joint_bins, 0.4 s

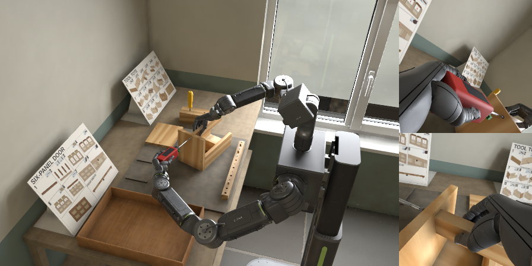R joints 120 73 -124 118 68 -42 83, 536 -261 996, 15 48 -87, 96 -29 0, 12, tips 12 27 105, 17 51 105, 3 51 105, -10 51 101, -24 50 92. L joints 55 24 -56 72 137 -34 10, 611 -37 1012, -29 -96 0, -96 29 0, 35, tips 13 -15 104, 19 -63 105, 3 -62 105, -11 -61 102, -23 -59 92. Torso joints 681. Base. Camera 100 1255 2134, 22 -78 -58, -96 -28 2

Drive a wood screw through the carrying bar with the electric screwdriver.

128 128 128 128 128 128 128 2 128 128 128 128 128 128 128 128 128 128 128 128 128 128 128 128 128 128 128 128 128 128 64 128 128 128 128 128 128 128 128 128 128 128 128 128 128 128 128 128 128 128
